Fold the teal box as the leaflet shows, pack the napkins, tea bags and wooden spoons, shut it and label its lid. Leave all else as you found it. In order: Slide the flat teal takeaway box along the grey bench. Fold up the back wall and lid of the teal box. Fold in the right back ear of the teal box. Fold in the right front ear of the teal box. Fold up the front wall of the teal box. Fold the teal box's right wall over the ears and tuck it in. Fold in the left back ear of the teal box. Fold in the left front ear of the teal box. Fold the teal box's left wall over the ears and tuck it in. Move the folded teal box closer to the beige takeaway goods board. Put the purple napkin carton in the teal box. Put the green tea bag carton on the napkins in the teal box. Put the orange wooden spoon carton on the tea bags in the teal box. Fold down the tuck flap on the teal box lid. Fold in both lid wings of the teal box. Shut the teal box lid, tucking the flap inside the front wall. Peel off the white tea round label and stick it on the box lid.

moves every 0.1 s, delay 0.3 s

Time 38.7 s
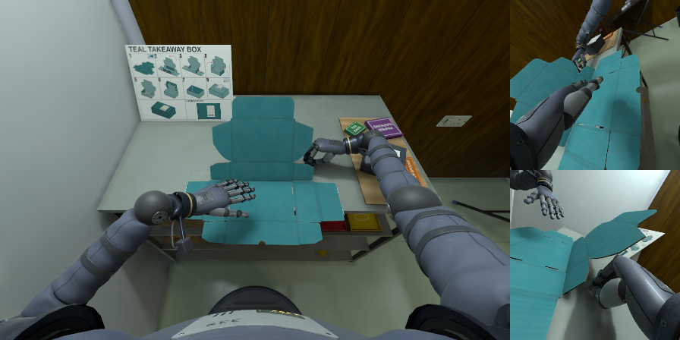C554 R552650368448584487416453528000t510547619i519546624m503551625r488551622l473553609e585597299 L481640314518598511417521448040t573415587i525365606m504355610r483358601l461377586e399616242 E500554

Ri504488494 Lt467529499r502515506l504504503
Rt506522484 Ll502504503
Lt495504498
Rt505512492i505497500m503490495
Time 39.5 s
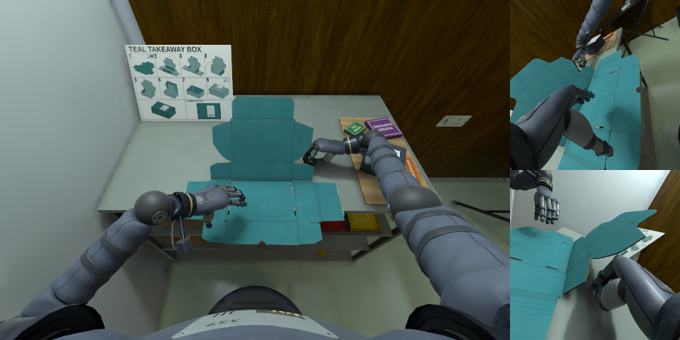C554 R552650368448584487416453528000t509551614i521541622m501553626r488551622l473553609e585597299 L481640314517598511417521448096t515512623i521394624m504393625r488393621l472395602e399616242 E500554

Ri500506502
Rt500502500i498497499m500497499
Rt503521491i497486494m501493496
Rt506533483i496480490m501490494
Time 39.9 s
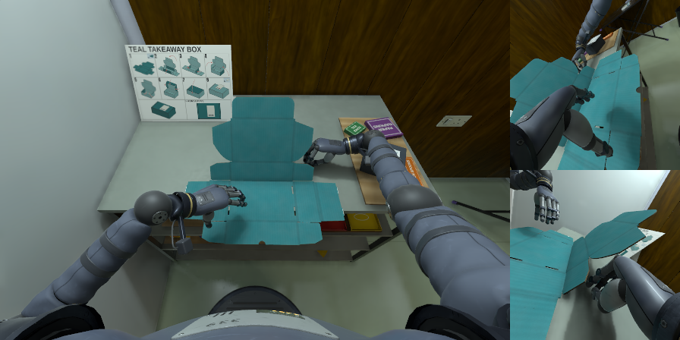C554 R552650368448584487416453528000t510538619i525552626m504550625r488551622l473553609e585597299 L481640314518598511417521448096t515512623i521394624m504393625r488393621l472395602e399616242 E500554

Rt505525488i496488494m501491495
Rt503513494i499497499m501491495
Rt503503499i502500501m503492496
Rt502496502i503503502m502494497
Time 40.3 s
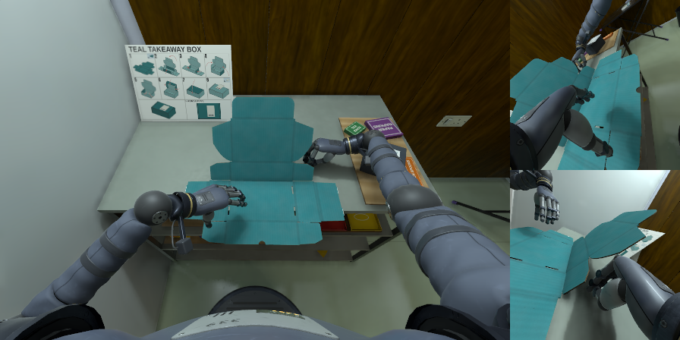C554 R552650368448584487416453528000t511549616i520541621m502553626r488551622l473553609e585597299 L481640314518598511417521448096t515512623i521394624m504393625r488393621l472395602e399616242 E500554

Rt500488504i501508503m502496498
hold
Ri501506502
hold
